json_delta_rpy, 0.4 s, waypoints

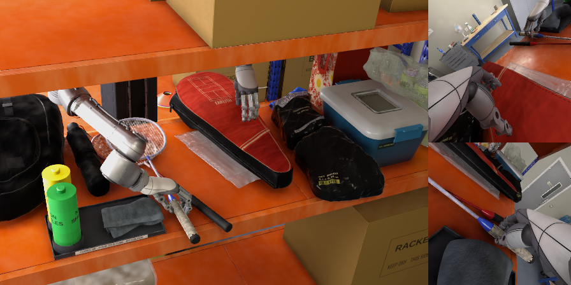R 705 -477 20, 18 11 -98, 39 91 17, 19, tips 20 60 131, 26 94 136, 6 96 136, -12 96 132. L 568 -30 139, 0 0 -100, -88 47 0, 92, tips 10 3 134, 25 -105 136, 7 -106 136, -11 -106 131. Base. Camera 1612 -1269 1064, -57 61 -55, 70 71 5

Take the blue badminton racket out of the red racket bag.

{"right": {"position": {"x": -0.2, "y": 0.6, "z": -1.7}, "rotation": {"roll": 0.2, "pitch": 0.1, "yaw": 0.0}, "grip": 0.05, "thumb": {"thumb_x": 1.0, "thumb_y": 35.0, "thumb_z": -24.0}, "index": {"index_x": -1.7, "index_y": -24.8, "index_z": -2.9}, "middle": {"middle_x": 0.7, "middle_y": -11.9, "middle_z": -1.9}, "ring": {"ring_x": 0.5, "ring_y": -6.3, "ring_z": -0.5}}, "left": {"position": {"x": -0.2, "y": 0.0, "z": -0.1}, "rotation": {"roll": -0.3, "pitch": -0.3, "yaw": 0.3}, "thumb": {"thumb_x": 0.2, "thumb_y": -0.2, "thumb_z": -0.1}, "index": {"index_x": -0.1, "index_y": 0.7, "index_z": 0.0}, "middle": {"middle_x": -0.1, "middle_y": -0.2, "middle_z": 0.0}, "ring": {"ring_x": 0.1, "ring_y": 0.4, "ring_z": -0.2}}, "base": {"forward": 0.1, "left": 0.0, "turn_left": 0.0}}
